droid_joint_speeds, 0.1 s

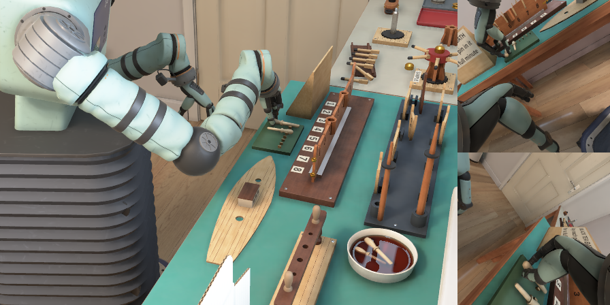R joints 60 13 -52 89 59 -78 20, 490 110 22, 16 -6 -99, 35 94 0, 3, tips 13 28 105, 13 49 106, 6 36 60. L joints -7 12 -21 142 42 -115 60, 292 144 -20, -23 -14 -96, -97 9 22, 81, tips 13 10 103, 18 -89 104, 3 -90 105. Torso joints 176. Base. Camera 408 -1182 764, -2 84 -54, 100 1 -1

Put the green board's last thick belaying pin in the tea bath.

[0.00, 0.00, 0.00, 0.00, 0.00, 0.00, 0.00, 1.00, 0.000, 0.000, 0.000, 0.000, 0.000, 0.000, 0.000, 0.000, 0.000, 0.00, 0.00, 0.00, 0.00, 0.00, 0.00, 0.00, 0.00, 0.000, 0.000, 0.000, 0.000, 0.000, 0.000, 0.000, 0.000, 0.000, 0.000, 0.000, 0.000, 0.00]
